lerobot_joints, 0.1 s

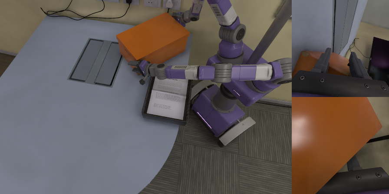R joints -3 26 -86 144 151 40 -17, 162 -574 828, 26 -67 -69, -35 -74 58, 29. L joints -25 89 25 41 26 13 -162, 595 -376 844, 37 -84 -40, 24 -33 91, 49. Torso joints 105. Camera 926 324 1769, -26 -44 -86, -84 54 -2
{"right_j1.pos": -3.2, "right_j2.pos": 26.3, "right_j3.pos": -86.2, "right_j4.pos": 143.7, "right_j5.pos": 150.5, "right_j6.pos": 40.1, "right_j7.pos": -17.0, "right_grip.pos": 31, "left_j1.pos": -25.5, "left_j2.pos": 88.7, "left_j3.pos": 24.8, "left_j4.pos": 40.8, "left_j5.pos": 25.9, "left_j6.pos": 13.5, "left_j7.pos": -162.0, "left_grip.pos": 52, "t1.pos": 105.3}

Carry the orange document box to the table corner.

{"right_j1.pos": -2.8, "right_j2.pos": 25.6, "right_j3.pos": -85.8, "right_j4.pos": 143.1, "right_j5.pos": 149.1, "right_j6.pos": 39.1, "right_j7.pos": -16.7, "right_grip.pos": 32, "left_j1.pos": -26.6, "left_j2.pos": 89.6, "left_j3.pos": 23.1, "left_j4.pos": 38.4, "left_j5.pos": 26.1, "left_j6.pos": 14.9, "left_j7.pos": -160.1, "left_grip.pos": 52, "t1.pos": 105.3}
